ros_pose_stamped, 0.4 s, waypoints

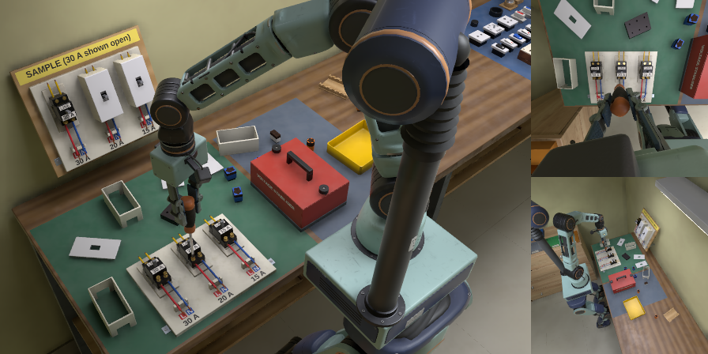R 318 297 1018, 0 -1 -100, 26 -96 1, 32. Base. Camera -399 664 1920, 55 -44 -71, -62 -79 1
pose: {position: {x: 0.3183, y: 0.2968, z: 1.0179}, orientation: {x: 0.991, y: 0.132, z: 0.001, w: 0.004}}
gripper: {position: 0.0318}
base: {forward: 0.0000, left: 0.0000, turn_left: 0.000}

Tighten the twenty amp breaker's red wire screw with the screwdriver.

pose: {position: {x: 0.3212, y: 0.3018, z: 1.0148}, orientation: {x: 0.940, y: -0.341, z: 0.000, w: 0.001}}
gripper: {position: 0.0000}
